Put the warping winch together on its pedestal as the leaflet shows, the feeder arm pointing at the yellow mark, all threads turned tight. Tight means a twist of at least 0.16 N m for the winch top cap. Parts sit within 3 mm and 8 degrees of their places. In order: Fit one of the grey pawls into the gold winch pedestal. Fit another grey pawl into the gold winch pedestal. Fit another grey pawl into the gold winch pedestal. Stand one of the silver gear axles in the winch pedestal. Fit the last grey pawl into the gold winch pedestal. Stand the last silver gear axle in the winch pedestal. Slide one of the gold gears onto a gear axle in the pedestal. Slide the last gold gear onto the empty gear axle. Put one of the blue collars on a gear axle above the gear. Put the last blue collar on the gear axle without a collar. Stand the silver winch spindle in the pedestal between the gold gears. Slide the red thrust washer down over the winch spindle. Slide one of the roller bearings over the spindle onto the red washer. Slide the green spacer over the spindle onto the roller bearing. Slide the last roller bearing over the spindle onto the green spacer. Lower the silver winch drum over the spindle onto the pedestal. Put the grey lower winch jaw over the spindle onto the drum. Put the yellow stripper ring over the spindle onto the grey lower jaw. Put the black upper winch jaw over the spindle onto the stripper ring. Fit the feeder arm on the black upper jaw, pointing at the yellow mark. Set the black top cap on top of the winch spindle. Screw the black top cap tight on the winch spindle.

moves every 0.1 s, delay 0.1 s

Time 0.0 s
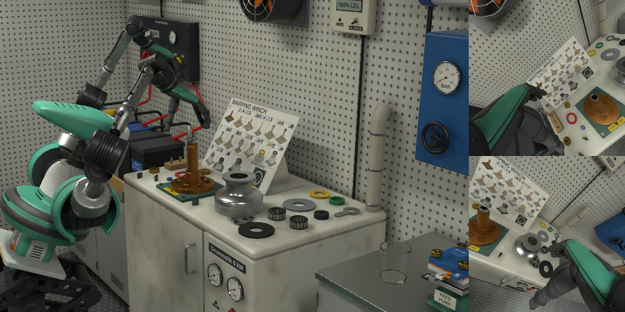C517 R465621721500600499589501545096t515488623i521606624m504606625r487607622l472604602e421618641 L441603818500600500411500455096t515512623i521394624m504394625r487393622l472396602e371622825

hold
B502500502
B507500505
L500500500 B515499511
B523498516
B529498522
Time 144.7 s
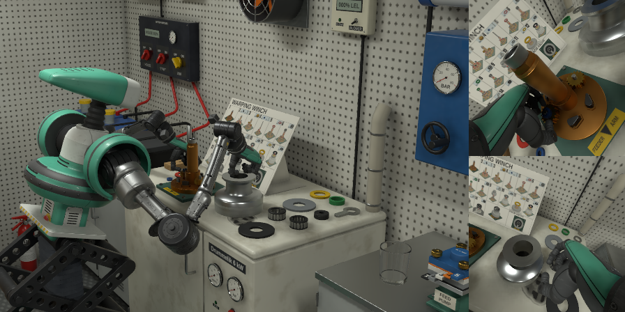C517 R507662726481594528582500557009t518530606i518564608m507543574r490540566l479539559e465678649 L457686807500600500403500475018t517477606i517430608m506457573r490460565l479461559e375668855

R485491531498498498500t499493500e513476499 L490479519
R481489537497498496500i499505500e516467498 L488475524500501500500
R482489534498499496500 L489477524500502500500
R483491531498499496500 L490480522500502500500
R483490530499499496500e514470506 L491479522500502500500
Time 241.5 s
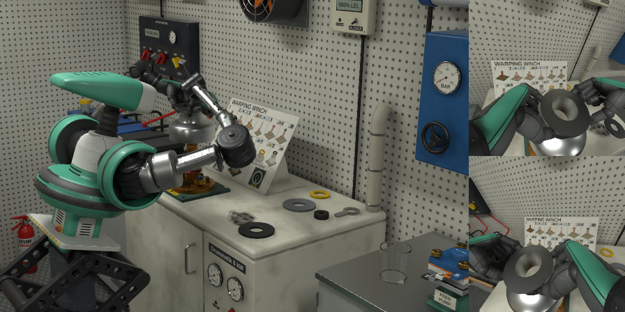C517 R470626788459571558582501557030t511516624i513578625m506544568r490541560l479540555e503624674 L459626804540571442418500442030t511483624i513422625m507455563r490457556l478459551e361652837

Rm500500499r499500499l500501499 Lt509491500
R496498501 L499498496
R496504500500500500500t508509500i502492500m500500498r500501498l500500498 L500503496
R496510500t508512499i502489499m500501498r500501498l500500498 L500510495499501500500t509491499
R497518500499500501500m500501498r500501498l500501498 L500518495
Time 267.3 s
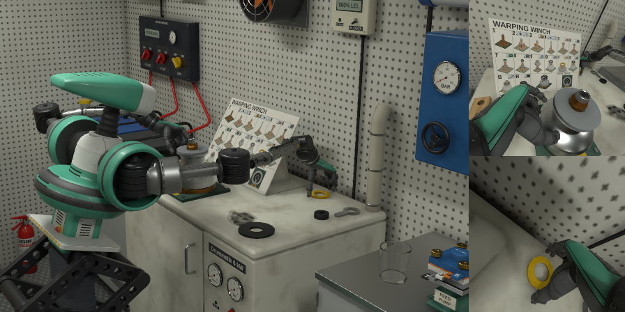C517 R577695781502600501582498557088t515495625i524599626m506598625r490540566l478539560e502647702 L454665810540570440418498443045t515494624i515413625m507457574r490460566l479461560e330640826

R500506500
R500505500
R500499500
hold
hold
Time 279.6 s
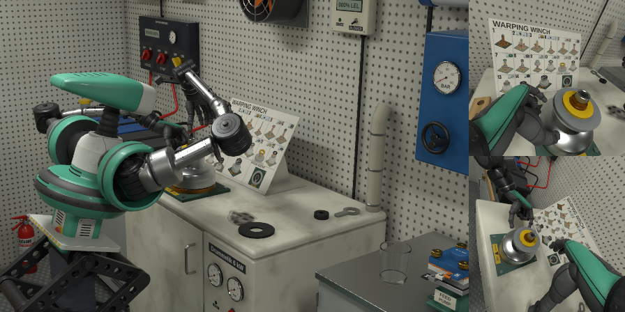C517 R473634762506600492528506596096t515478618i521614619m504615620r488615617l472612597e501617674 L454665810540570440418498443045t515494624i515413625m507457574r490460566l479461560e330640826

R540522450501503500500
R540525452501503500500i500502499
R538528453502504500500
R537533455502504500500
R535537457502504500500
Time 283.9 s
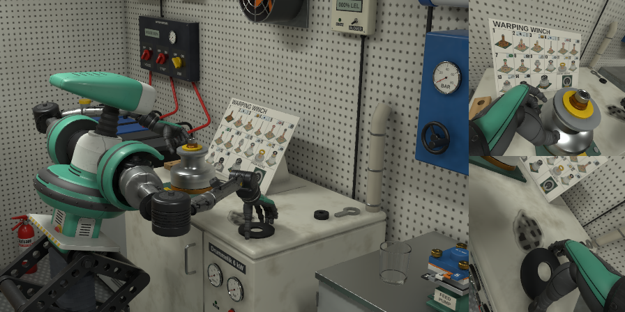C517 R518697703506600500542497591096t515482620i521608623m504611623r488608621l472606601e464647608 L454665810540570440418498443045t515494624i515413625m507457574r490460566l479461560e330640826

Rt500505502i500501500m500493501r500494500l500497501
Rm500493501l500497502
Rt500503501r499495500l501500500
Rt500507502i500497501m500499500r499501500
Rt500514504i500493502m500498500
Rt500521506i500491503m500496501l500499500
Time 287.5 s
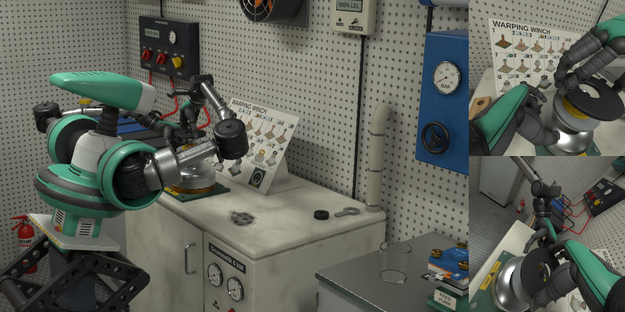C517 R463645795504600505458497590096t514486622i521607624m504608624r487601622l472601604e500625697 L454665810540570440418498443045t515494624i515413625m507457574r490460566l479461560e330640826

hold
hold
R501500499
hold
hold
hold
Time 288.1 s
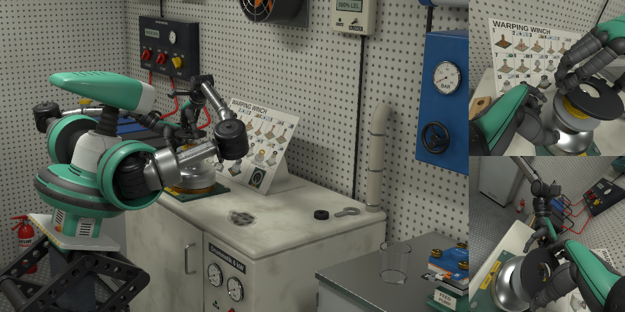C517 R463645795504600505458497591096t514486622i521607624m504608624r487601622l472601604e500625697 L454665810540570440418498443045t515494624i515413625m507457574r490460566l479461560e330640826

hold
R501501501
R502503501
R502505501t501517504r501500500
R502505500
R501505500
R501505500
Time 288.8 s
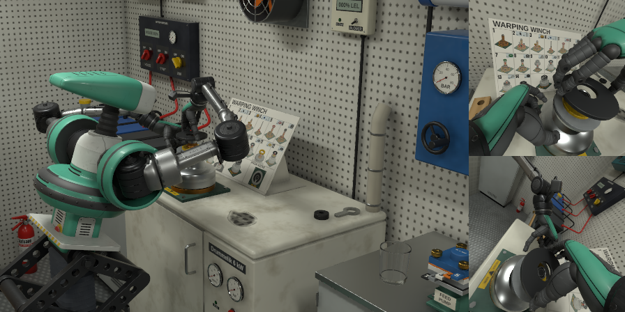C517 R464647795504600505458497591096t515486622i521607624m504608624r488601621l472601604e500626697 L454665810540570440418498443045t515494624i515413625m507457574r490460566l479461560e330640826

R500505500
R500505500r499499501
R499504500
R499504500500500499500
R500505499
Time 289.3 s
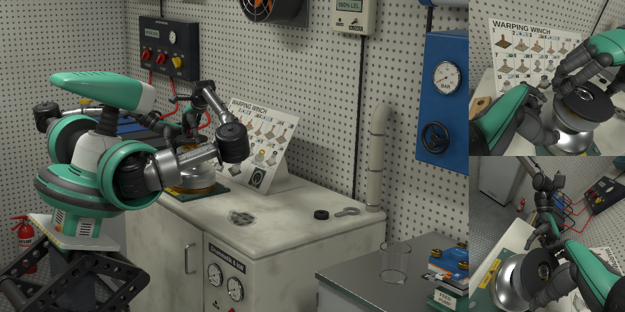C517 R464650795504600505458497591096t515486622i521607624m504608624r487601622l472601604e501627697 L454665810540570440418498443045t515494624i515413625m507457574r490460566l479461560e330640826

R500505499
R500505500
R500505500
R500505500
R500505499
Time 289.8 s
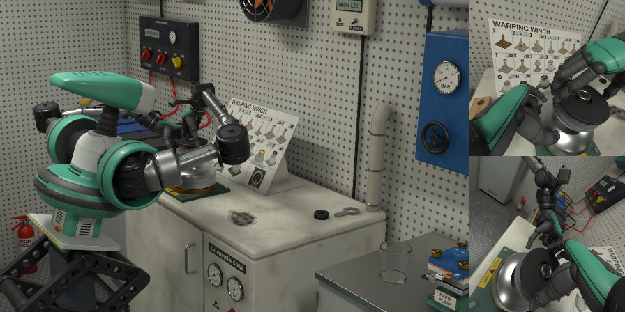C517 R464653795504600505458497591096t515486622i521607624m504608624r487601622l472601604e501628697 L454665810540570440418498443045t515494624i515413625m507457574r490460566l479461560e330640826

R499505499
R500505500
R500504500
R500504500
Rt500516504i499488504m500492502r501499500
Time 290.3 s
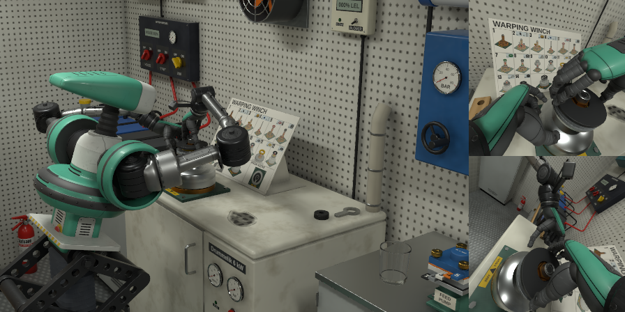C517 R464655795504600505458497591096t515486622i521607624m504608624r487601622l472601604e501630696 L454665810540570440418498443045t515494624i515413625m507457574r490460566l479461560e330640826

R500501500
hold
hold
Rt500513503i500492502m500496500l500499501
Rt500504501i500498501m500499500l500500501
Rt500499500i500501500m500501500r500501500l500501500
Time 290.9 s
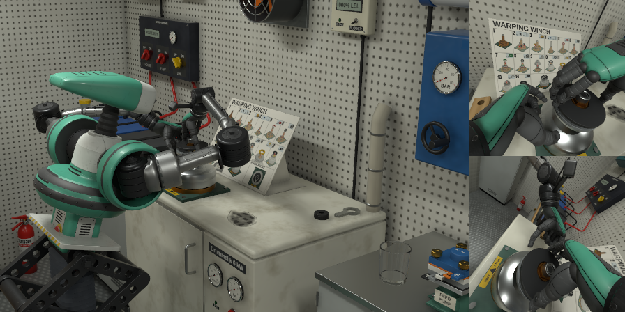C517 R464656795504600506458497591096t515485622i521606624m504607625r487601622l472601604e502630696 L454665810540570440418498443045t515494624i515413625m507457574r490460566l479461560e330640826

Ri500501499m500501499r500502500l500503498
Rt500498499i500501499m500502499r500503500l500501499
Rt500498498i500506497m500503498r500503500
Rt500495497i500507496m500506497r500507498l499509494
Rt500495497i500512493m500506496r500511495l500510494
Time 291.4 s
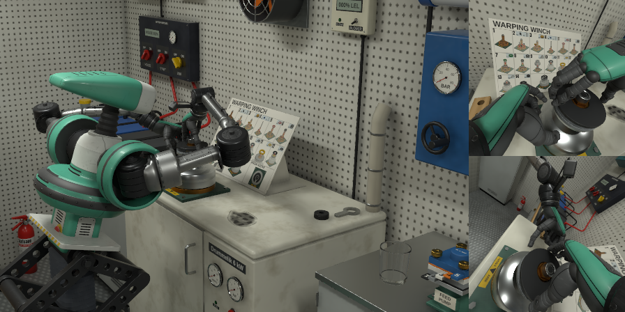C517 R464656795504600505458497591096t515482620i521608623m504610623r487604622l473599605e502630696 L454665810540570440418498443045t515494624i515413625m507457574r490460566l479461560e330640826

Rt502496498i500512493r500510495
Ri500508495
R501499500500501500500r500503498l499504497
R508495501500505501500l499504497
R517490501499511501500t498501500l499504497
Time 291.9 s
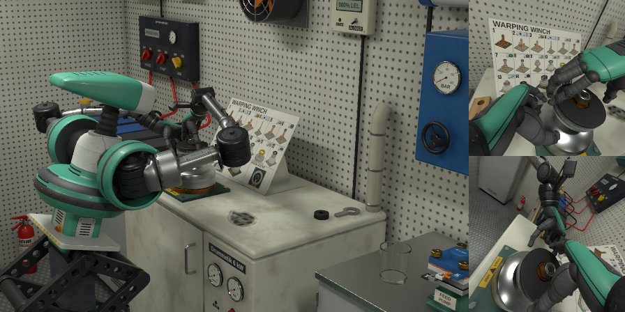C517 R464656795504600505459497591096t517477618i521615620m504615620r487616616l473610598e502630696 L454665810540570440418498443045t515494624i515413625m507457574r490460566l479461560e330640826

R524490500500515502500
R525493498500515502500t499501500e501491489
R517497498500510501500e501494491
R507497499500505500500
hold
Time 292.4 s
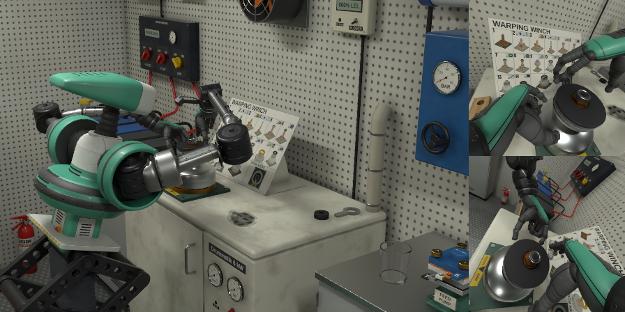C517 R474652795502600504478497597096t515478618i521615620m504615620r487616616l472613596e502627692 L454665810540570440418498443045t515494624i515413625m507457574r490460566l479461560e330640826

hold
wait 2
Ri500501498
Rt500501500i500500499m500493501r500498501
Rt500504502i498497501m500467499r500478504l500492505
Rt500508505i496495502m501443482r501440490l503461511
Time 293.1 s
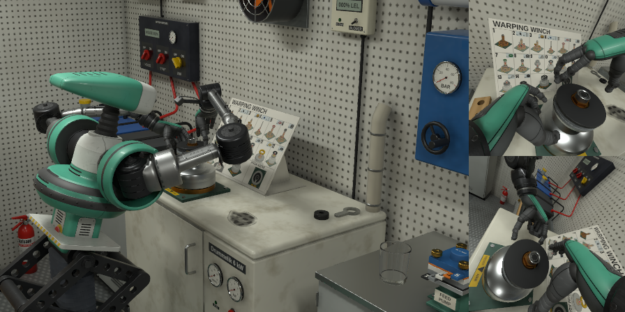C517 R474652795503600504479497598096t515479618i521612621m504610621r487614617l472613596e502627692 L454665810540570440418498443045t515494624i515413625m507457574r490460566l479461560e330640826

Rt500509505i495495502m502443463r502431461l506433492
Rt500506503m502465458r502455451l506439462
Rr502485464l507470457
Rr501498485l501495473
hold
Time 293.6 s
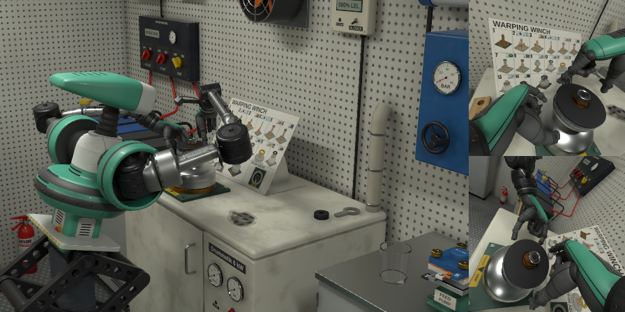C517 R474652795503600504479497598072t515488623i515606624m506544576r490540570l479538566e502627692 L454665810540570440418498443045t515494624i515413625m507457574r490460566l479461560e330640826

R501500499500501500500t500502501i500492502r500500498l500501496
R509503498500509501500t500508502i500487502
R520507495500518502500t500512501i500484497
R534511488501527502500t500513501i500488494
R544514482501532502500t500509500i500490486
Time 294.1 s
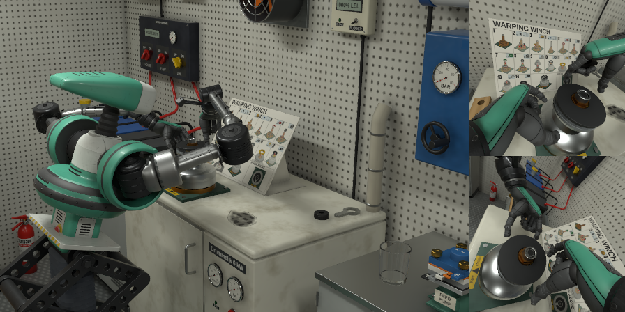C517 R479654794501600503494497600054t515497625i515589623m506544575r490540566l479539560e502627690 L454665811540570440418498443045t515494624i515413625m507457574r490460566l479461560e330640826

R552516477501535503500i501489486e504498469
R556518475501535503500t500501497i501490490
R558518473501535502500t500505493i501491496
R559519472502535502500t500511485i500498499
R560519471502535502500t500511484i500497500
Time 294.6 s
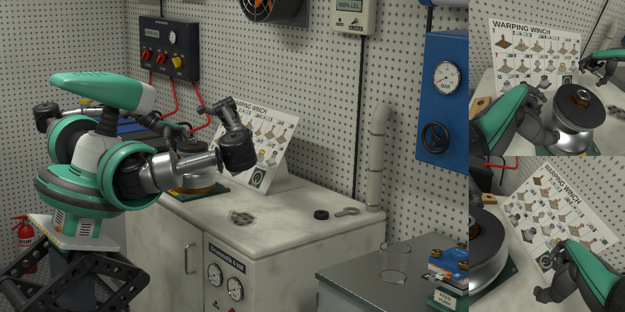C517 R505663782499600505552496586035t516508621i517572608m506544575r490540566l479539560e504627676 L454665810540570440418498443045t515494624i515413625m507457574r490460566l479461560e330640826

R560519471502535502500t500509489e501506483
R560518471502535501500t501508495e500503488
R560519471502535501500t500501499i500497499m500500499r500500499
R559519471502535501500t501500500i500500499m500500499
R558519471503535501500t501501500m499500500
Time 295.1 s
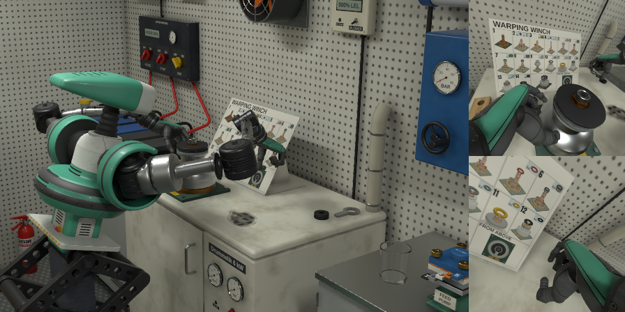C517 R535673767500600509591496541021t516520607i517569607m506544574r490540566l479539560e505631668 L454665810540570440418498443045t515494624i515413625m507457574r490460566l479461560e330640826

R557518472503535500500t500503499i500497499m500500499l500500499e502507506
R556519473503536500500t500501500i500500501m500500501l501500500e502505512
R555518474503535500500t500502499i500499500e502505517
R553518474503535500500t500501500i499502500m500500501r500500501e502507521
R551517475503535500500i500501500e501509526
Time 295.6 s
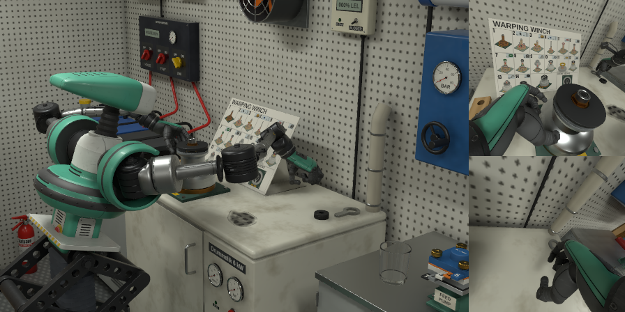C517 R564682753505599513598498481018t517523606i517569607m506543574r490540566l479539559e506635671 L454665810540570440418498443045t515494624i515413625m507457574r490460566l479461560e330640826

R549519475503535499500e500510531
R547518477503535499500
R544518479503534498500
R533517484503530498500
R522515488502524498500
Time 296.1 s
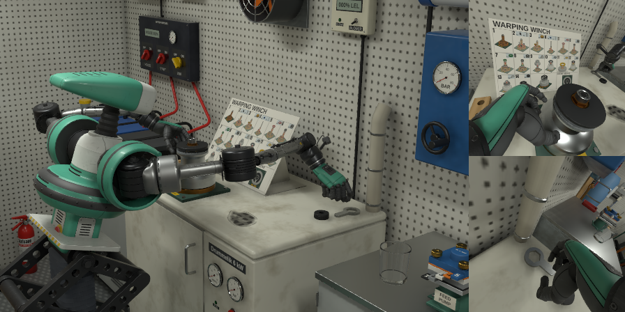C517 R588692741514598513570499429019t517523606i517570607m506543575r490540566l479539560e505640687 L454665810540570440418498443045t515494624i515413625m507457574r490460566l479461560e330640826

R511509494501514499500
R503503498
hold
hold
hold
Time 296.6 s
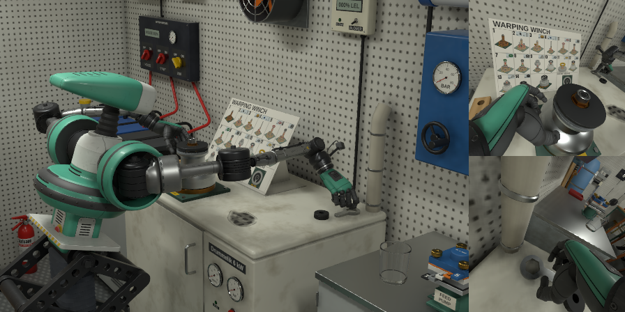C517 R592695738517598511557500418019t517523606i517570607m506543575r490540566l479539560e502645700 L454665810540570440418498443045t515494624i515413625m507457574r490460566l479461560e330640826

R500500501
hold
R500502500
R500504500
R500506500
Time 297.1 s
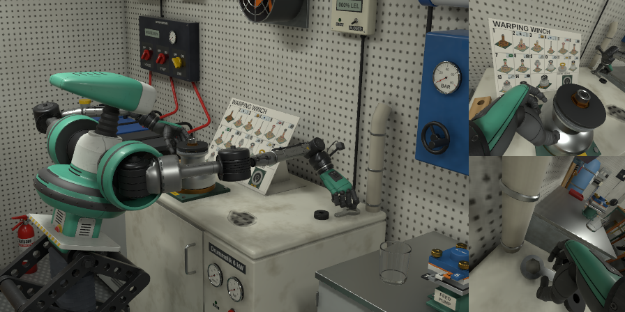C517 R592696738517598511557500418019t517523606i517570607m506543575r490540566l479539560e502645701 L454665810540570440418498443045t515494624i515413625m507457574r490460566l479461560e330640826

R500505500
R500505500500499500500
R500505499
R500505499
R500505500
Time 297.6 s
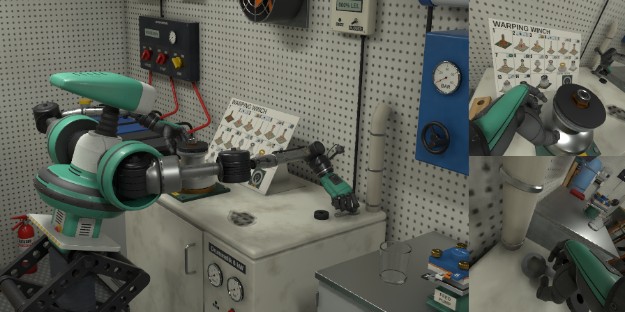C517 R592699738517598511558500419019t517523606i517570607m506543575r490540566l479539560e502646700 L454665810540570440418498443045t515494624i515413625m507457574r490460566l479461560e330640826

R500505500
R500505500
R500505500
R499505500
R499505500
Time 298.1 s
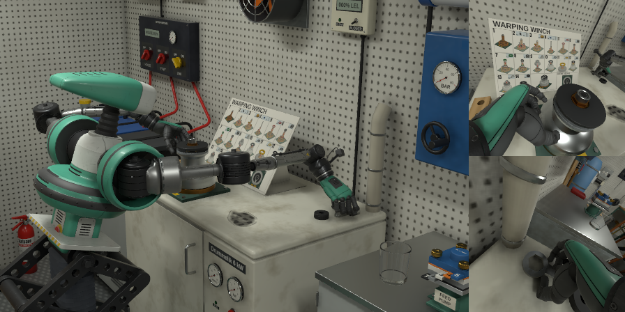C517 R592701738517598512558500419019t517523606i517570607m506543575r490540566l479539560e502648701 L454665810540570440418498443045t515494624i515413625m507457574r490460566l479461560e330640826

R500500500
R500499500
Rt500500501
hold
hold
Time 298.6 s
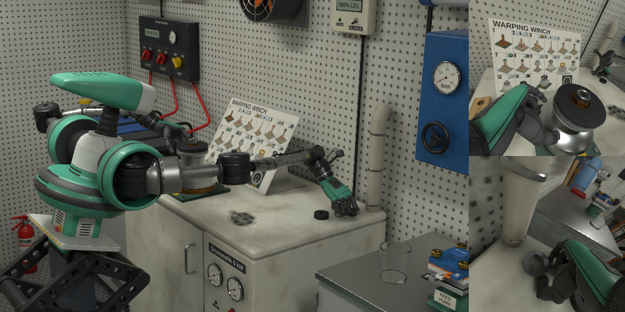C517 R592701738517598512558500419018t517523606i517570607m506543575r490540566l479539560e502648701 L454665810540570440418498443045t515494624i515413625m507457574r490460566l479461560e330640826

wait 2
Rt501505500i501495500
hold
Ri500495500
R500500499t500502500i500495500
Ri500498500
Rt500502500i500501500
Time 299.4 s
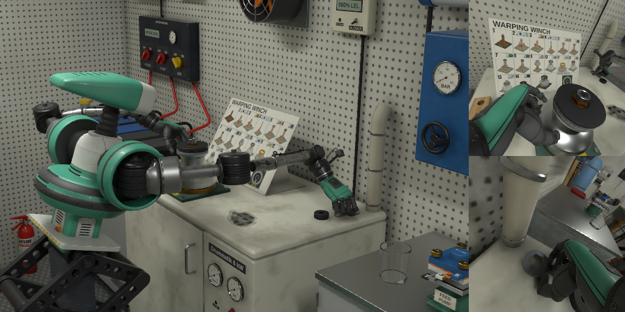C517 R592701738517598512558500419011t518528607i518564608m506543574r490540566l479539560e502648701 L454665810540570440418498443045t515494624i515413625m507457574r490460566l479461560e330640826

Rt500503498i501495498m500500499r500500499
R500500500t501511495i503487494m500500497r500500497l500500498
Rt502518491i504481489
Ri503483490m500500497r500500497l500500497
Rt501513494i502487493m500500497r500500497
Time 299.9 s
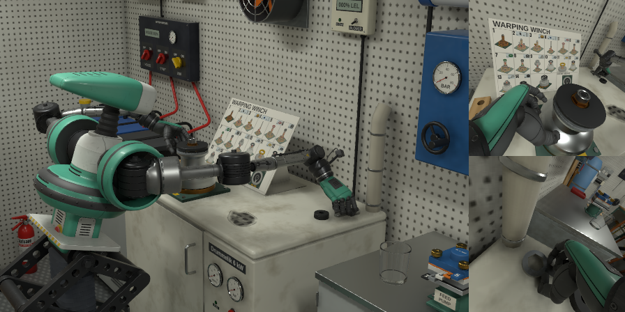C517 R592701738517598512558500419008t518530606i518562607m506543572r490540564l479539558e502648700 L454665810540570440418498443045t515494624i515413625m507457574r490460566l479461560e330640826

Rt501508496i502491495m500500497r500500497l501500498
Rm500500497r500500497l501501498
Rt500508496m500500497r500500497l500501498
Rm500500497l500500498
Rm500500497r500501497l500500498
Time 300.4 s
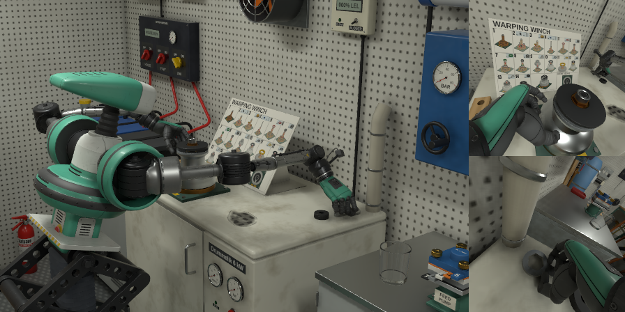C517 R592701738517598512558500419008t518530606i518563608m506544567r490540559l479540554e502648701 L454665810540570440418498443045t515494624i515413625m507457574r490460566l479461560e330640826

hold
R500500500501500499500m500501498l500501498
hold
Rm500501499r499501499l500501499
hold
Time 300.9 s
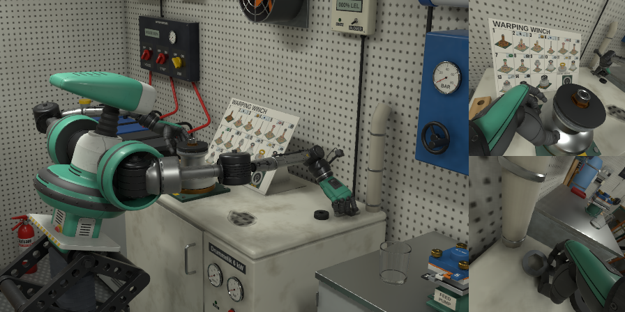C517 R592701738517598512558500419009t518530606i518563608m506545563r490541556l478542551e503648699 L454665810540570440418498443045t515494624i515413625m507457574r490460566l479461560e330640826

hold
R500499500r500502500
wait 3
R499498499
hold
hold
R500499500
hold
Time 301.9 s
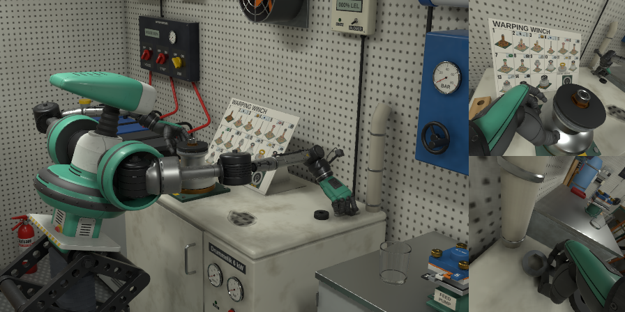C517 R592701738517598512558500418009t518530606i518563608m506545563r490543556l478542551e503647699 L454665810540570440418498443045t515494624i515413625m507457574r490460566l479461560e330640826

hold
R500497500
R499495500
R499488500
R497481499499499500500
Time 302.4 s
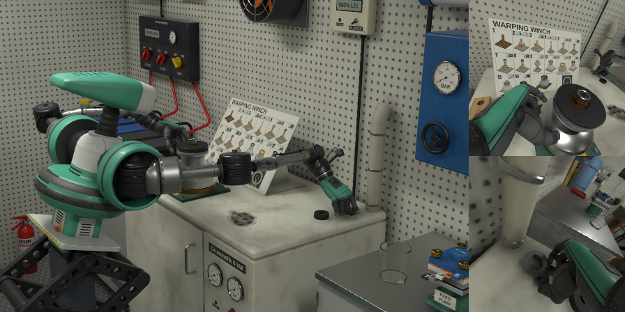C517 R592701738517598512558500419009t518530606i518563608m506545563r490543556l478542551e503647699 L454665810540570440418498443045t515494624i515413625m507457574r490460566l479461560e330640826

R489477499499495500500t501509496i502490495r500500499
R478478498499491500500t501510495i502489494
R466483496498487501500t501512494i502487493
R457488495498484501500t501514492i502485491
R448494494498480501500t501516491i503483490e501490440
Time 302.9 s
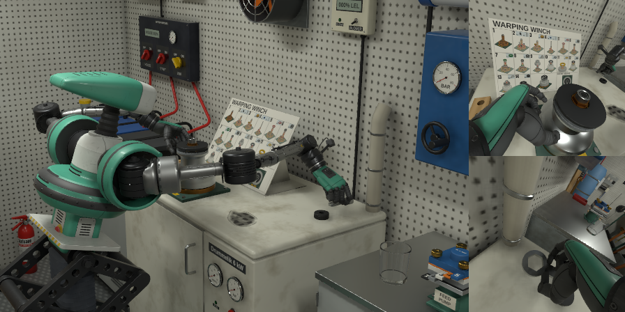C517 R585691738516598512566498425009t518530606i518563608m506545563r490543556l478542551e506641684 L454665810540570440418498443045t515494624i515413625m507457574r490460566l479461560e330640826

R441499494499476501500t502519490i504481489e497493440
R437504493499473501500t502519489i504481488e493497442
R437507492500471501500t502522488i505478487
R437509491500471502500
R437509491501471502500
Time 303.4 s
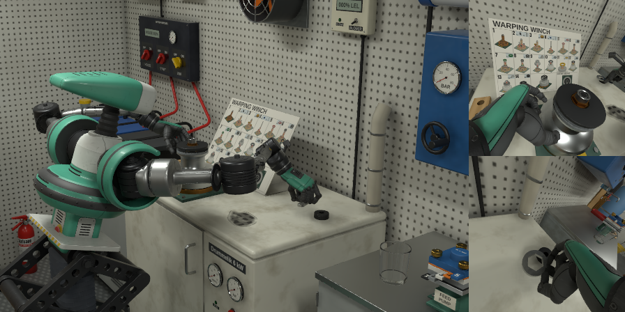C517 R556691735511598516591497458009t518530607i518562608m506545563r490543556l478542551e504639656 L454665810540570440418498443045t515494624i515413625m507457574r490460566l479461560e330640826

R439509492501472502500
R443509493502474502500
R453509497501479502500
R466509501501485502500
R480507503500492501500
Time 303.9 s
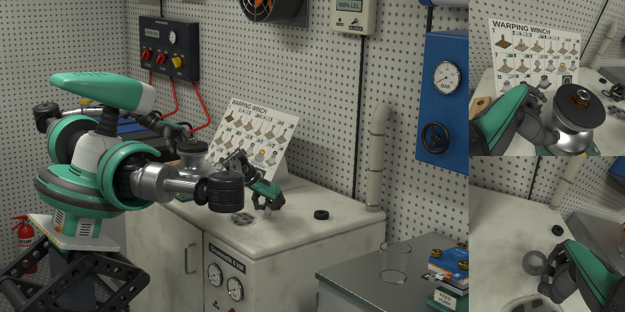C517 R527695732501598520600498501008t518530607i518562608m506545563r490543556l478542551e496644636 L454665810540570440418498443045t515494624i515413625m507457574r490460566l479461560e330640826

R491504502500497501500
hold
hold
hold
R500500500
R500502500e500497500
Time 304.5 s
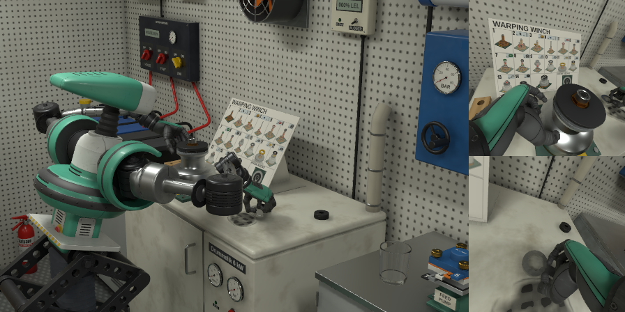C517 R522697733499598521600500508008t518530607i518562608m506545563r490543556l478542551e496644635 L454665810540570440418498443045t515494624i515413625m507457574r490460566l479461560e330640826

R500504500
R500504500
R500505499
R500505499
R500505500
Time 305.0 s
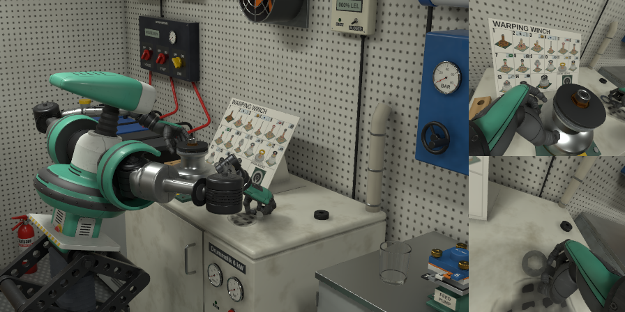C517 R522699733499598521600500508008t518530607i518562608m506545563r490543556l478542551e496644635 L454665810540570440418498443045t515494624i515413625m507457574r490460566l479461560e330640826

R499505500
R500499500
hold
R500499500
hold
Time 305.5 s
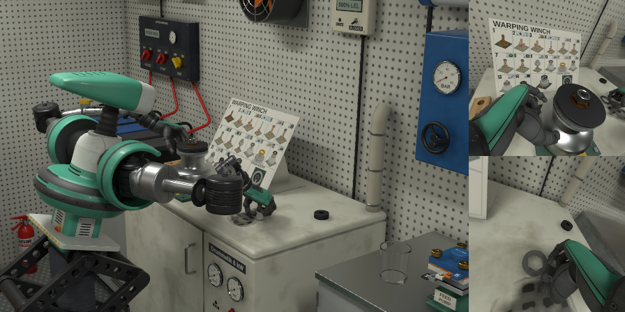C517 R522700733499598521600500508008t518530607i518562608m506545563r490543556l478542551e496644635 L454666810540570440418498443045t515494624i515413625m507457574r490460566l479461560e330640826

hold
hold
Rt501517491i504483490
Rt500506497i501494497
Rt500499500i500501500
Rt500498500
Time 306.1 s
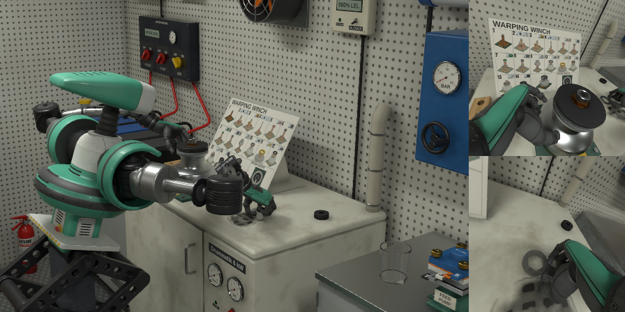C517 R522700733499598521600500508009t518530607i518562609m506545563r490543556l478542551e496644635 L454665810540570440418498443045t515494624i515413625m507457574r490460566l479461560e330640826

Rt500497500i500502500
Rt500497500i500502500
Rt499495500i499506499m500500502r500499501l500499501
Ri499506499m500499505r500499502l501498503
Rt499498499m500500506r500498506l501498505
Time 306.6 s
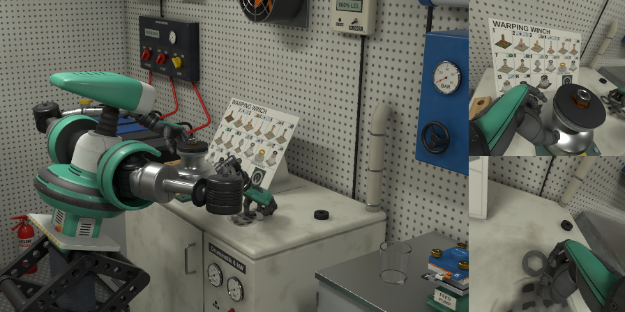C517 R522700733499598521600500508017t518524607i517568608m506545564r490542556l478541552e496644635 L454665810540570440418498443045t515494624i515413625m507457574r490460566l479461560e330640826

Rm500500506r500499504
R500500500500498500500m500500505r500498504
R501497499499491500500m500499504r500498503l500500502
R502495499498482499500r500499503
R502493499497474498500m500500502l500500502
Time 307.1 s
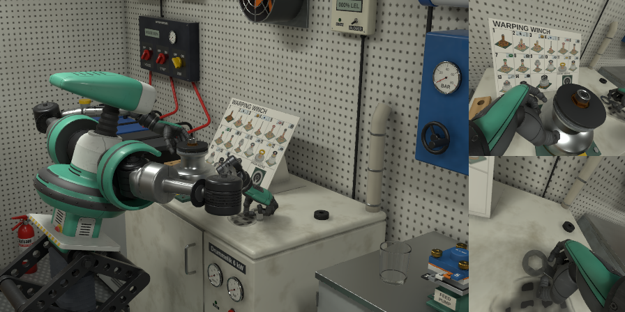C517 R522699733497598520599500516019t517523606i517570608m506544573r490539563l479539557e495644635 L454665811540570440418498443045t515494624i515413625m507457574r490460566l479461560e330640826

R501493500497469497500m500500501r500501502l500500502
R500493501497467496500
R500494501498466495500
R500496502498466495500
R500496501499466495500
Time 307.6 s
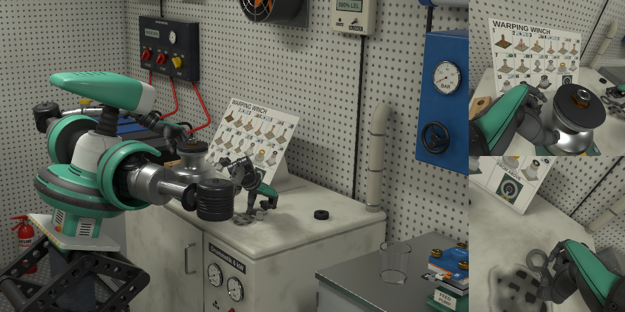C517 R523696733495599512576496564019t517523606i517571608m506544574r490540566l478539559e490645628 L454665810540570440418498443045t515494624i515413625m507457574r490460566l479461560e330640826

R499496502499465495500
R500496501499466495500
R500497502500466495500
R500497501500466495500
R499498501500465496500e508496510
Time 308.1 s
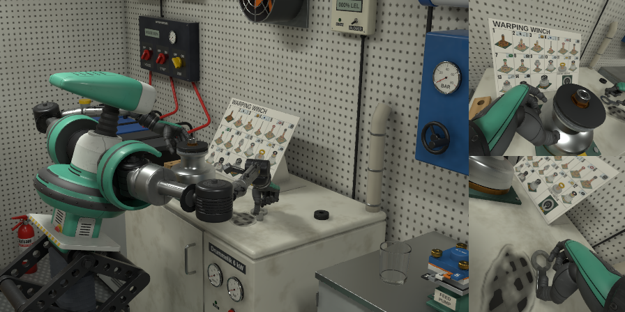C517 R523695734498600509528492596019t517523606i517571608m506544574r490540566l478539559e490645627 L454665810540570440418498443045t515494624i515413625m507457574r490460566l479461560e330640826

R499498501500465496500
R500497502501465496500
R500498501501466496500
R500498501501466496500
R500498501500466496500e513497522
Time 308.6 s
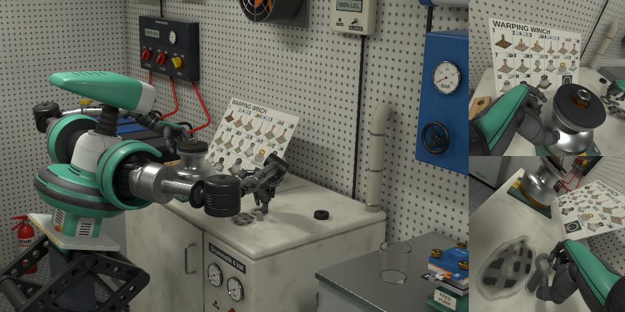C517 R523694734500600509469491595019t517523606i517571608m506544574r490540566l478539559e494645634 L454665810540570440418498443045t515494624i515413625m507457574r490460566l479461560e330640826

R499498500500465496500
R500497500501465495500
R500499500501466496500
R500500500501466496500
R501500500502466496500e510497527
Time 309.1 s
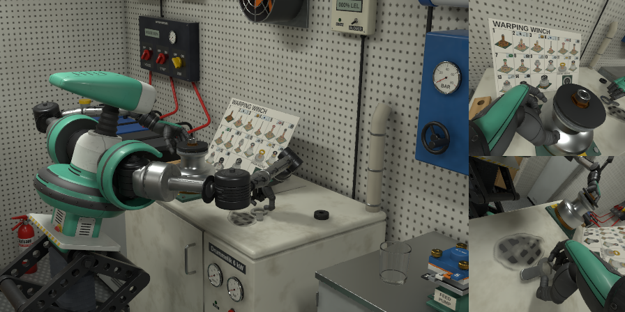C517 R523693734501599511421494561019t517523606i517571608m506544574r490540566l478539559e501644645 L454665810540570440418498443045t515494624i515413625m507457574r490460566l479461560e330640826

R500500500502466496500
R500500499502467496500
R499502498502467496500
R498504497502472497500
R497506498502478498500
